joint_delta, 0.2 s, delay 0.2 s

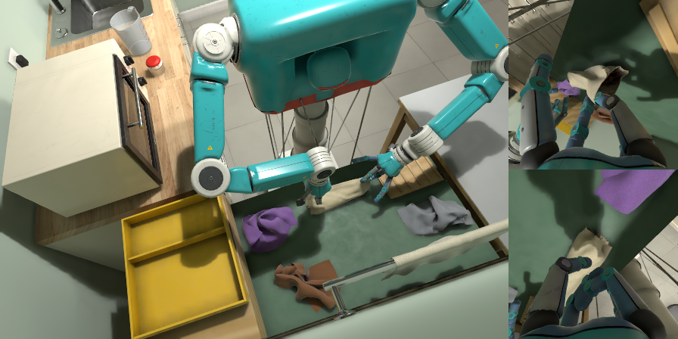R joints 57 31 -86 109 57 -79 -78, 312 -92 834, 0 1 -100, -99 17 0, 27, tips 0 -12 123, -17 0 78, 0 28 123, 11 0 101. L joints 30 46 -68 109 69 -37 -32, 311 79 827, 2 -70 -71, -8 71 -70, 0, tips 0 6 126, 75 0 122, 0 -6 128, -75 0 122. Torso joints 540. Base. Camera 670 -264 1773, -48 0 -88, 25 96 -14

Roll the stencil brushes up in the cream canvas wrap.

R500500500500499500500528t500476501i557500544m500513500r453500522 L500500500500500500500501t500477486i500500500m500532479r500500500 B500500500
